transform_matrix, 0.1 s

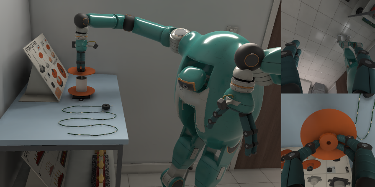R 459 -470 160, 0 0 -100, 41 91 0, 37, tips 0 -27 144, 12 28 146, -12 27 146. L 315 364 186, 0 0 -100, 0 -100 0, 126, tips 0 75 145, 12 -74 147, -12 -74 147. Base. Camera 897 756 554, -52 -77 -37, -85 52 9
right matrix: -0.914 0.406 -0.003 0.459 0.406 0.914 -0.004 -0.470 0.001 -0.005 -1.000 0.160; gripper: 0.037; thumb: 0.000 -0.027 0.144; index: 0.012 0.028 0.146; middle: -0.012 0.027 0.146
left matrix: 1.000 0.000 0.000 0.315 0.000 -1.000 0.000 0.364 0.000 0.000 -1.000 0.186; gripper: 0.126; thumb: 0.000 0.075 0.145; index: 0.012 -0.074 0.147; middle: -0.012 -0.074 0.147
base: 0.000 0.000 0.000

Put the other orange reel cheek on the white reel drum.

right matrix: -0.914 0.406 -0.002 0.459 0.406 0.914 -0.004 -0.470 0.001 -0.004 -1.000 0.159; gripper: 0.023; thumb: 0.000 -0.002 0.134; index: 0.012 0.006 0.140; middle: -0.012 0.006 0.140
